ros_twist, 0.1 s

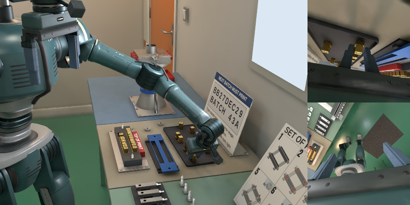R 370 -192 520, 0 0 -100, 0 -100 0, 110. L 463 405 34, -44 41 -80, -68 -73 0, 25. Base. Camera 887 -752 749, -42 82 -38, 89 46 0

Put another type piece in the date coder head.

right_twist: {linear: {x: 0.000, y: 0.000, z: 0.000}, angular: {x: 0.00, y: 0.00, z: 0.00}}
right_gripper: {position: 0.110}
left_twist: {linear: {x: 0.019, y: -0.021, z: 0.040}, angular: {x: 0.00, y: 0.00, z: 0.00}}
left_gripper: {position: 0.030}
cmd_vel: {linear: {x: 0.000, y: 0.000}, angular: {z: 0.00}}
